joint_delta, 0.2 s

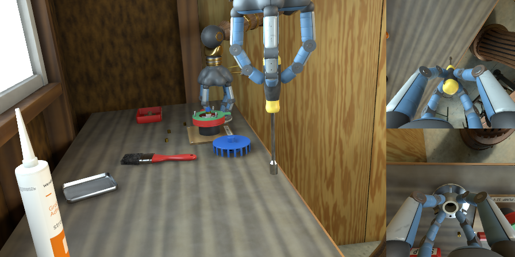R joints 81 66 -108 104 63 -79 -10, 558 -469 977, 0 1 -100, 78 63 1, 44, tips 0 -32 179, 32 0 179, -1 32 179, -32 0 179. L joints 55 100 -98 115 95 -78 127, 617 249 1250, 0 0 -100, -38 -92 0, 26, tips 0 23 177, 22 0 178, 1 -23 178, -21 0 177. Torso joints 566. Base. Camera 863 868 1383, -14 -94 -32, -98 18 -9

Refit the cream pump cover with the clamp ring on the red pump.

R499500500499500500500493t500504500i496500500m501496500r505500500 L500500500500500500500485t502484491i482497491m502523486r515500492 B500500500
